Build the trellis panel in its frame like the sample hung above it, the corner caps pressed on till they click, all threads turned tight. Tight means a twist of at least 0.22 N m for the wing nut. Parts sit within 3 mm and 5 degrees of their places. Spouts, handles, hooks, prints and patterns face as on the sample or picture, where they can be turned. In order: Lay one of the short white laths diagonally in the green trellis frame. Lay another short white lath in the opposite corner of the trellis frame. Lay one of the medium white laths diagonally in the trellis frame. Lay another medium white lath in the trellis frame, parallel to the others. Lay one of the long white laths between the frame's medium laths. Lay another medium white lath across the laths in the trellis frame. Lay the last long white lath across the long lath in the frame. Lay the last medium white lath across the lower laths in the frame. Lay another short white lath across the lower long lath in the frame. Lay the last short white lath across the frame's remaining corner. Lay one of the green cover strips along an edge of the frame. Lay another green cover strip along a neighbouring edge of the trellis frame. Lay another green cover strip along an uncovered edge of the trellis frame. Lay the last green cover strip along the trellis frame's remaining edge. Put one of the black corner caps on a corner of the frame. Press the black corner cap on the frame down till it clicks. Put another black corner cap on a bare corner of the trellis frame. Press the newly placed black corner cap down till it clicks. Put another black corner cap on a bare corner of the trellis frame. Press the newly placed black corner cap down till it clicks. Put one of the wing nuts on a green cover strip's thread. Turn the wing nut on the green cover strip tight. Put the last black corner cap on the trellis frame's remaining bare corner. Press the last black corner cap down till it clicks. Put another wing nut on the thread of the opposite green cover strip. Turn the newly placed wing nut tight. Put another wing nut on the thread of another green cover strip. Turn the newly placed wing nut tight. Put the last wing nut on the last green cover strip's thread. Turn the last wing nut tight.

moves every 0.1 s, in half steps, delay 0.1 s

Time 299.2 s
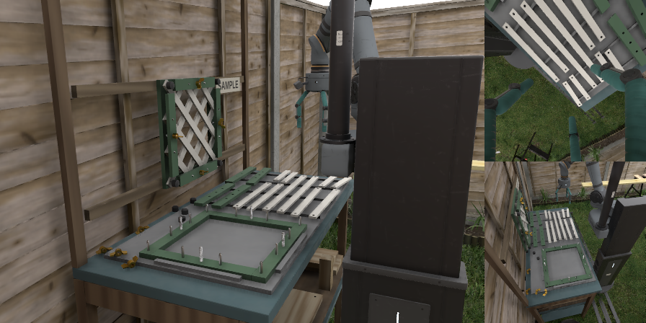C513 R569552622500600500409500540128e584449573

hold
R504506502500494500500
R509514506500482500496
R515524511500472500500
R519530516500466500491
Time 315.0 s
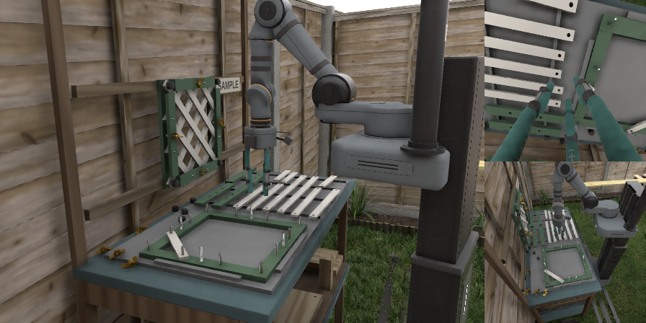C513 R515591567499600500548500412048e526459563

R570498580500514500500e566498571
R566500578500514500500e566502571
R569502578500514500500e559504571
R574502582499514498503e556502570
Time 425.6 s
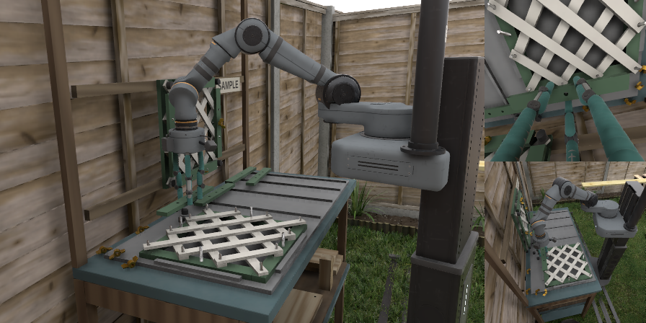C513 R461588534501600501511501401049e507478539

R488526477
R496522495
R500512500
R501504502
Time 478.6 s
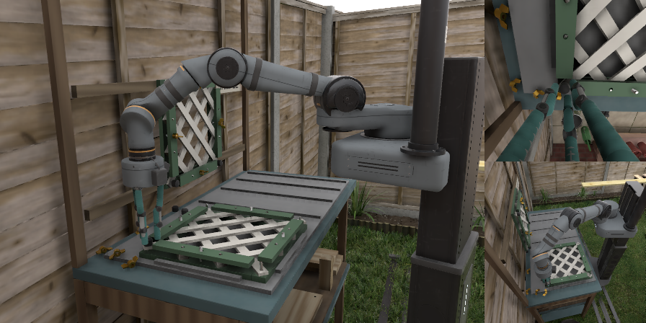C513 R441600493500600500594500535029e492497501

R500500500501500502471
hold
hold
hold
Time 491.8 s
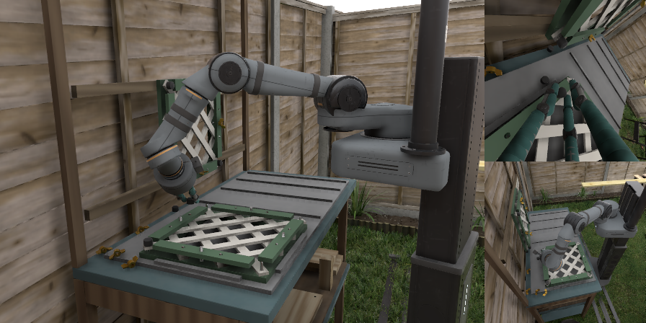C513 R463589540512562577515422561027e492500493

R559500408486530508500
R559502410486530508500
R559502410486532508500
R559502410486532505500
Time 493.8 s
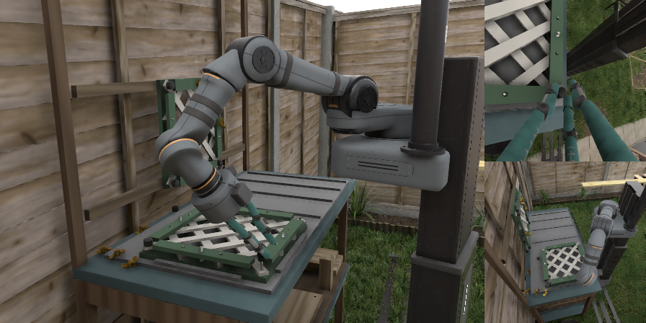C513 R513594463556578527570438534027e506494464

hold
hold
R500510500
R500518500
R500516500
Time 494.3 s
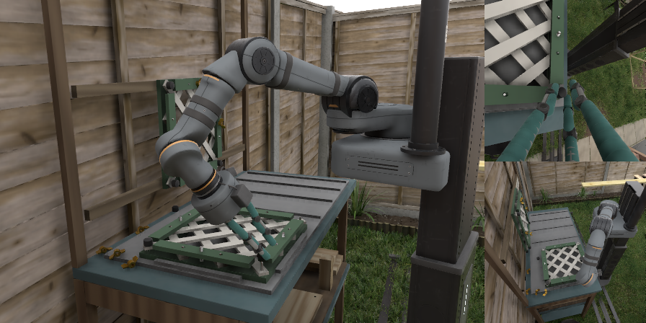C513 R513595463556578527570438534027e506494464

R499512498
hold
R500502500
hold
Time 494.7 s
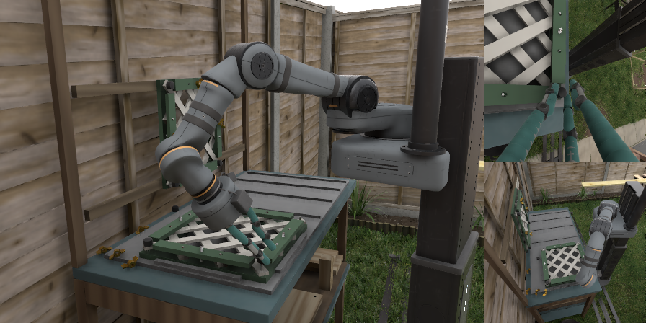C513 R512597463556578527570438534027e506497464

hold
R500500500500500500510
R500500500500500500507
hold
hold
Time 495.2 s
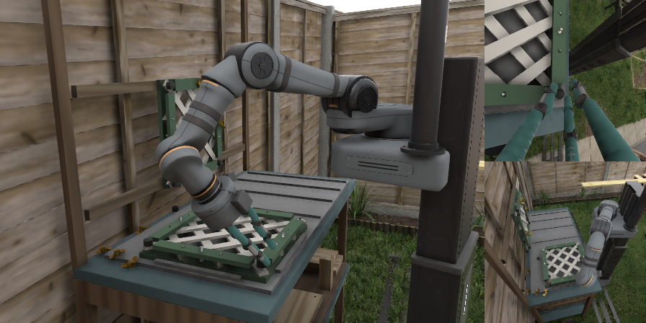C513 R512597463556578527570438534035e506496464

hold
hold
R497488500e508490497
R496476498500502503500
R496476495499510513500
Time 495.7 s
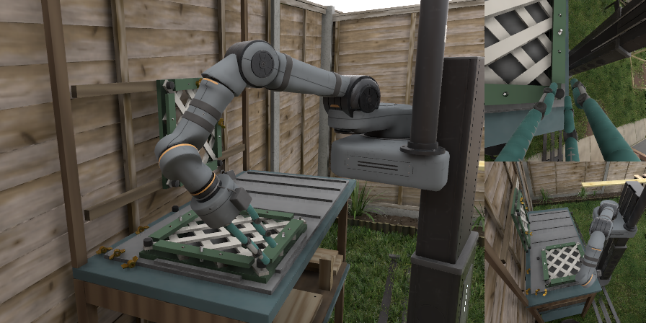C513 R512596463556579527571438534034e506496464

R496484498500516524496
R497492500501518529500
R500500500501520529492
R500502500498522528500
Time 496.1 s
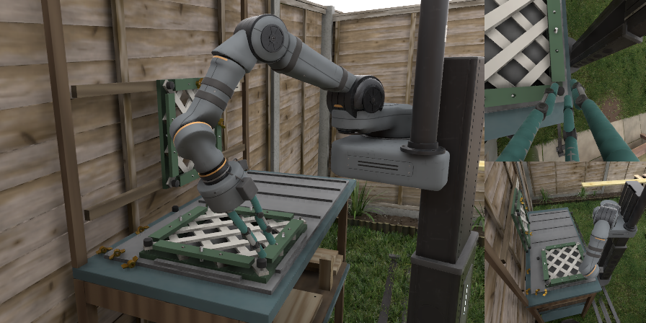C513 R511593463543588521584452525029e511484465

R499502498496522528496
R498502501496522528500
R500502500496524528496
R499502498496524528500
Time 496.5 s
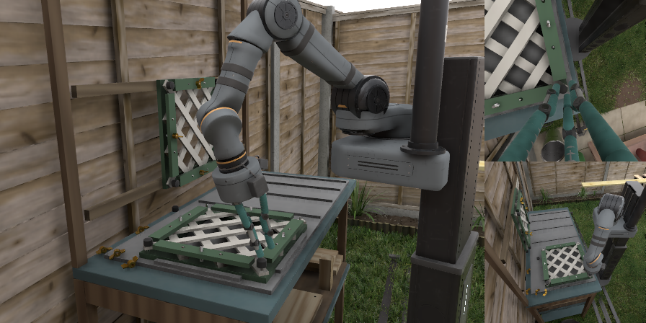C513 R511593463527596512596472510022e518473467

R499502498494524526495
R500502500492524526500
R500502500490522524494
R499504498492518520500
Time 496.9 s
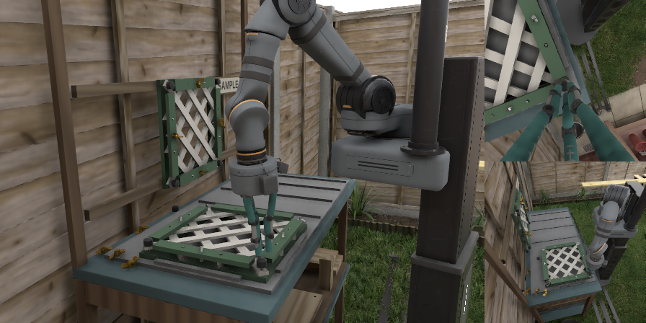C513 R512594463508600504599492492013e525466469

R497508500495512514500
hold
R498504501
R500502500
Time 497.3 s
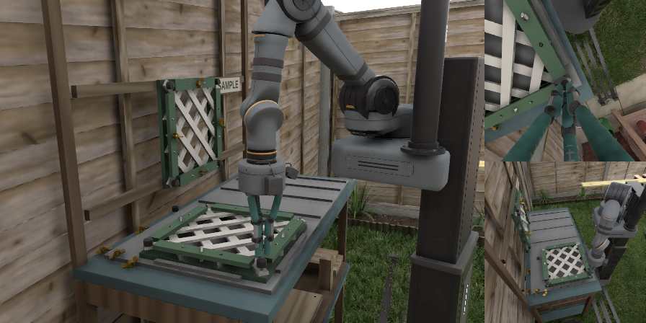C513 R511595463500600500599500485009e527465470

hold
hold
R500508500
R500516500
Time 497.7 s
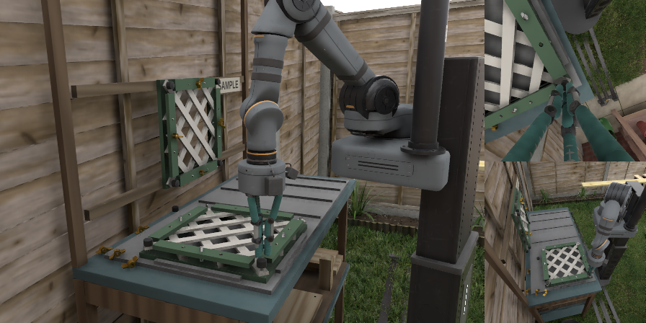C513 R511595462500600500599500485009e527465470

R500520500
R500518500
R500516500
R499522498
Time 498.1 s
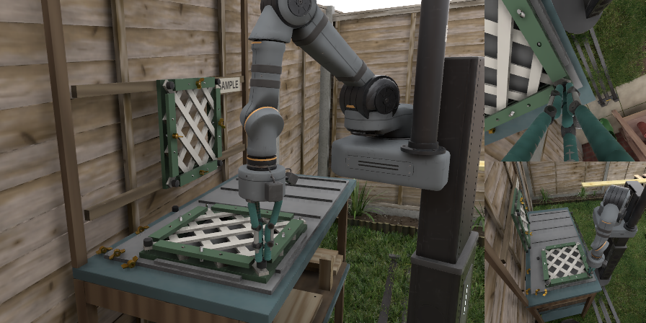C513 R511598462500600500599500485009e525467469

R499528498
R499530498
R499532498
hold
R495504496500500500500
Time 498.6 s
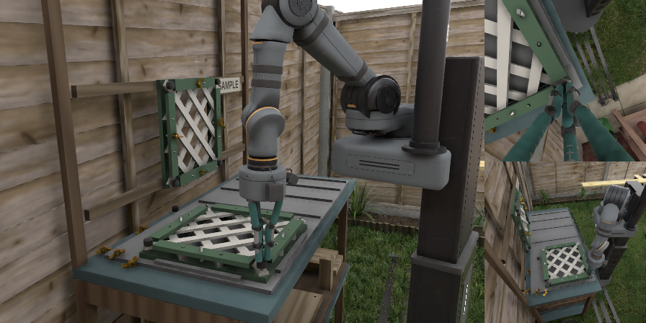C513 R511598462499600500599501485009e524468468

hold
R496504498
hold
hold
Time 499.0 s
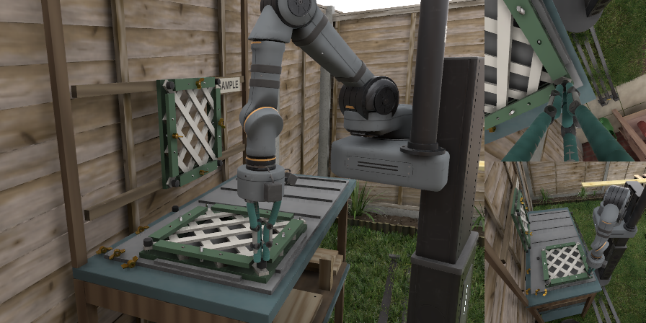C513 R511598462499600500599501485009e525467469

hold
R500502500
R500500500
R501498502
R504494502500500497500
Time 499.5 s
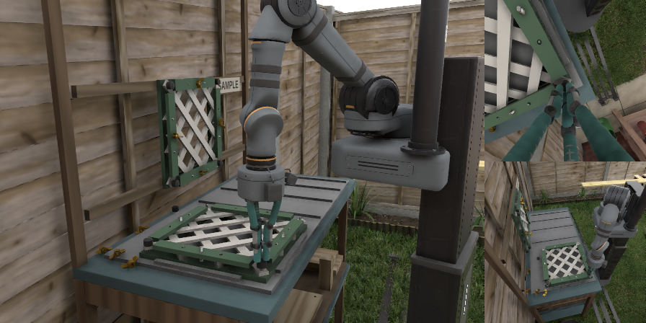C513 R511598462499600500599501485009e525467469

R506492501
R503492500499500498500
R503496500499500498520
hold
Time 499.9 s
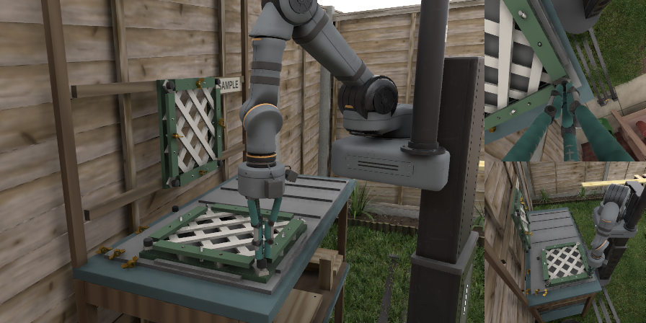C513 R511597462501600499599499485009e525466469

R500500500
hold
hold
hold
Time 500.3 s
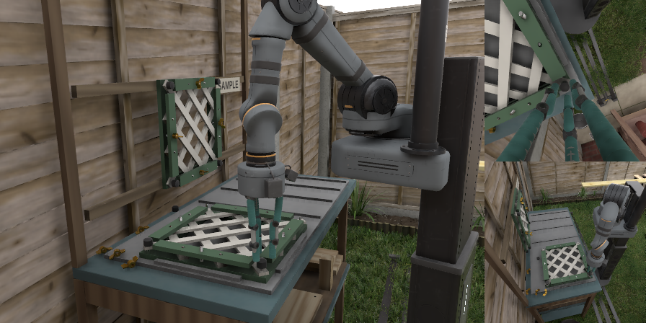C513 R512597462501600499599499485029e525466470

R500502500
R500504500
R500508500
R500508500
R500508500
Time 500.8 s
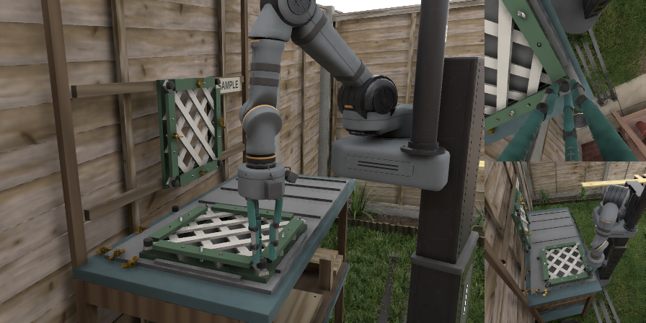C513 R512598462501600499599499485029e525467469

hold
hold
R500500500500500500471
hold
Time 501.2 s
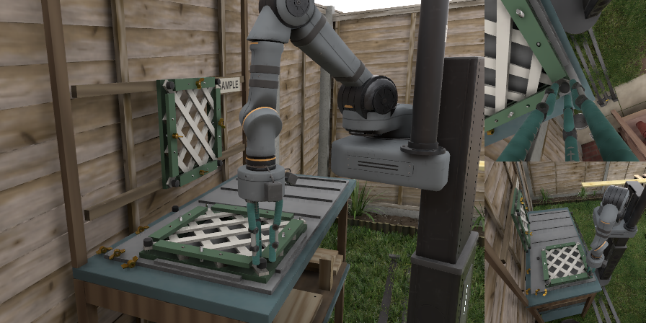C513 R512599462501600499599499485029e524467469

hold
hold
hold
hold
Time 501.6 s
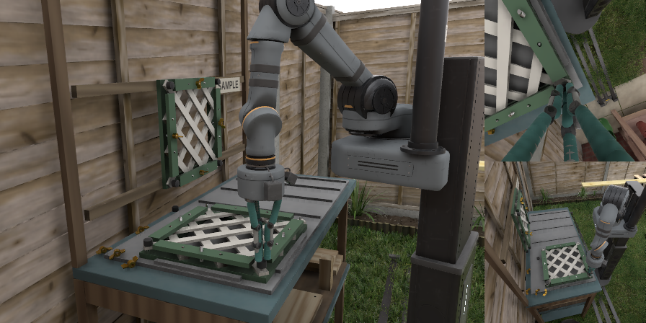C513 R511598463501600499599499485003e524467469

hold
hold
R499498498
R499496498500500500527
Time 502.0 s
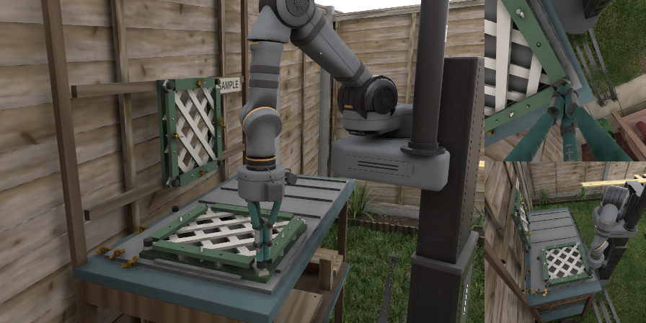C513 R512598462501600499599499485002e524467469

R500496500
hold
hold
hold
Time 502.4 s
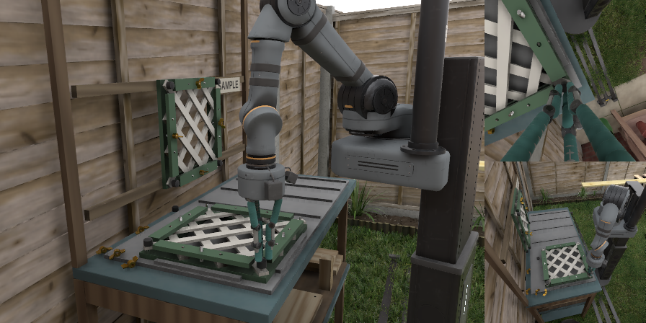C513 R512598462501600499599499485017e524467469

hold
hold
R500504500498500501500
R500508500
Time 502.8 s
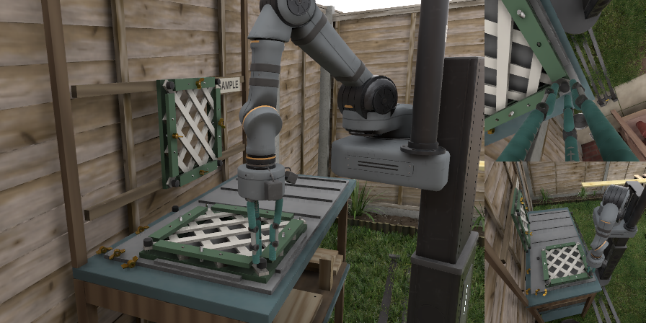C513 R511598462501600499599499485029e524467469

R500508500497500502500
R497506500
R500504500
hold
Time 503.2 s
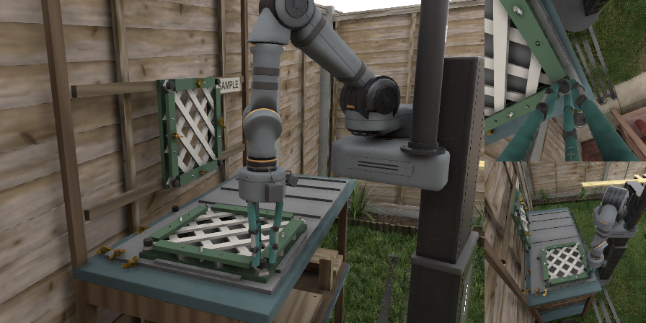C513 R511600462500600498599500485029e524468469

hold
R500502500501500502471
hold
R500500500
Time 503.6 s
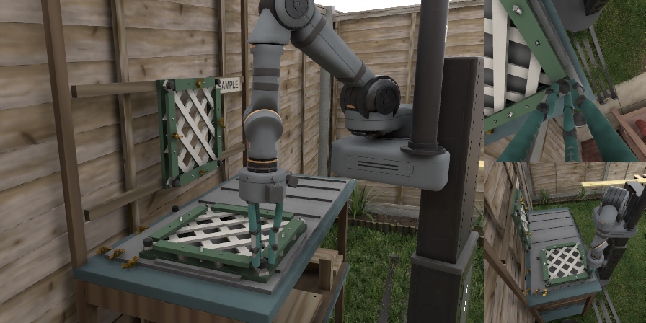C513 R511600462499600498599501485023e524468469

hold
hold
hold
hold
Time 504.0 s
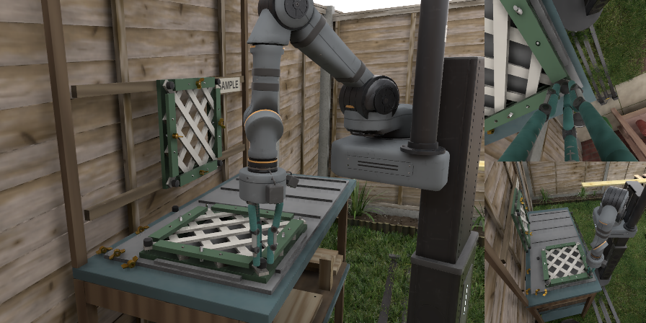C513 R511600462499600498599501485022e524468469

hold
hold
hold
R502496499
hold
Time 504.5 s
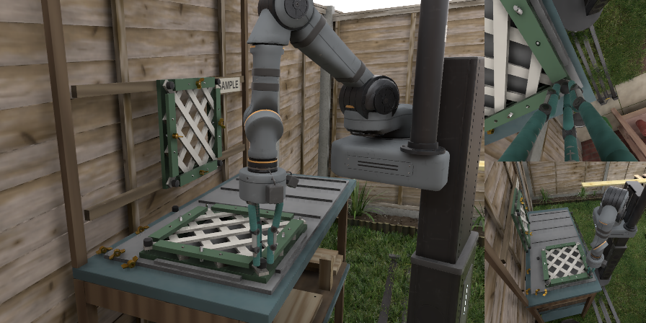C513 R511600462499600498599501485022e524468469

R499496498
R499496498
hold
hold
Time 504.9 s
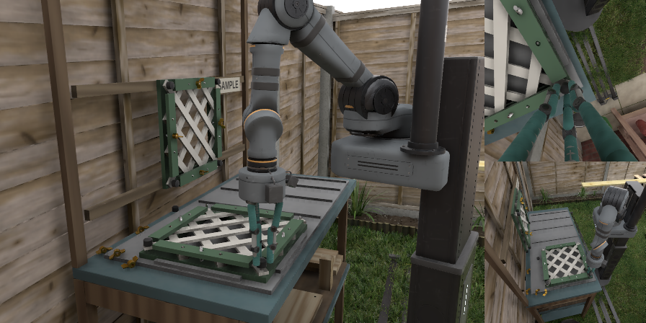C513 R511600462499600498599501485022e524468469

R502498499
R502500499500500500510
R503500500500500500506
hold
hold
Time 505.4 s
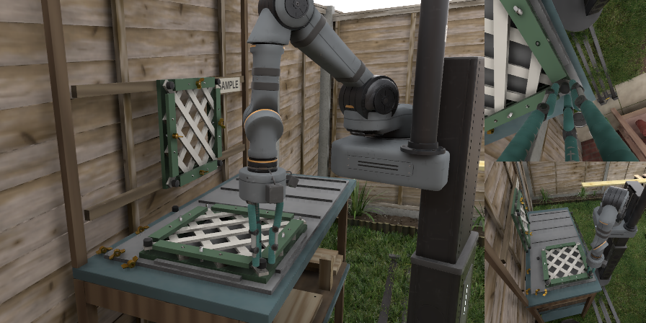C513 R511600462499600498599501485028e524468469

R498502501
hold
hold
hold
R500488503
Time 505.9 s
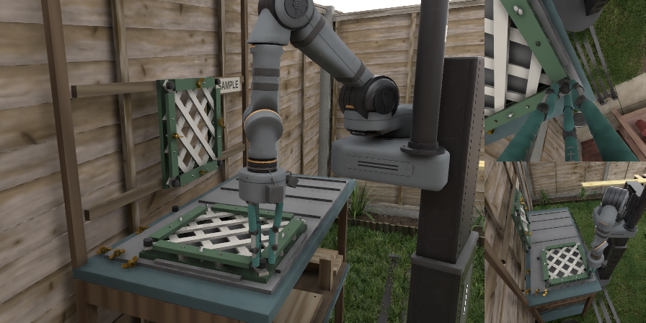C513 R511600462499600498599501485028e524468469

R499478508500498503500
R492480523502494506500e517484517
R487488534504490509500e525492517
R488492538504490512500
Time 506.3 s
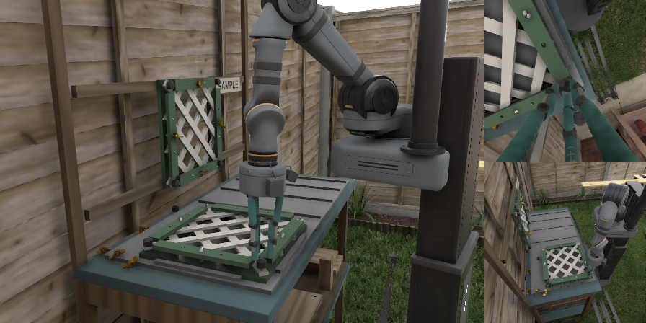C513 R510596465497600498599503487028e526465471

R491494536503492510500
R494496522
hold
Re496500498
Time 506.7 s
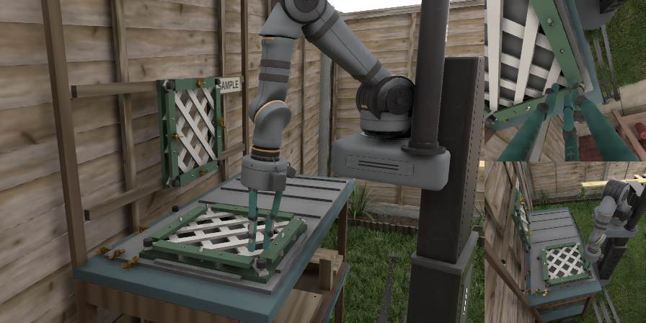C513 R509595472490599499599510493028e531465476

hold
hold
hold
Re494498499
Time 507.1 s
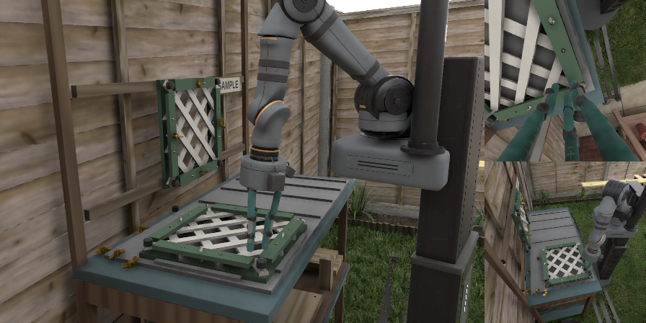C513 R508595472490600500599510493028e531465475

hold
hold
hold
Re494498499
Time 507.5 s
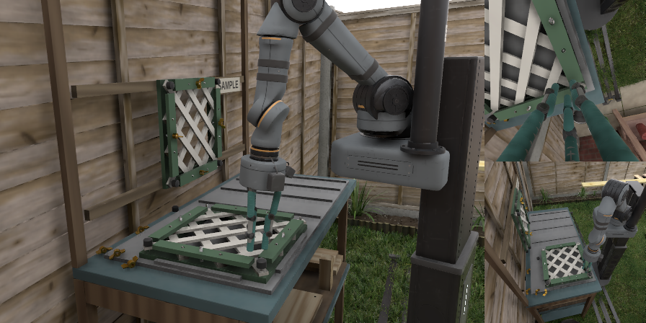C513 R508595472490600500599510493028e530465475

Re493498497
Re492498499
Re492496499
Re489496498
Re487496499
Re484496499
Re482494499
R500500500501500502503e477494499
R500500500500500500500
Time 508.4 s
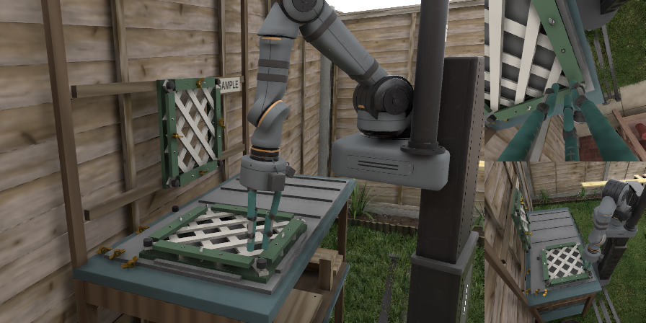C513 R508595472490600500599510493028e530465475

hold
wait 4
R498500501
R495500504
R487498507503498500500
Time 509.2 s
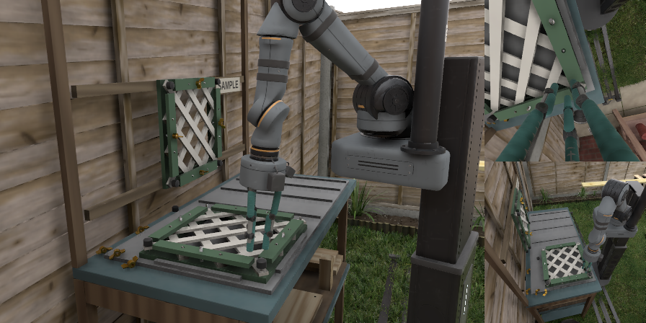C513 R508595472490600500599510493031e530465476

R477498512
R469496518504496502500
R462496525504494502500
R457494529506494501500
